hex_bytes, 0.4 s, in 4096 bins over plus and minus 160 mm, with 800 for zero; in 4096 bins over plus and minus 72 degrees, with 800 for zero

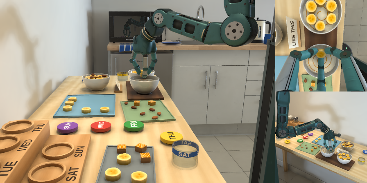R 26 200 1035, -1 96 28, 90 13 -42, 24, tips 0 -20 152, 17 10 152, -18 10 152. Base. Camera 1109, 0 26 96, 100 0 0

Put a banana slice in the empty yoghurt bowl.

7D980D86B800800800F0C8007DF80D83C8248237DC81E814800800800
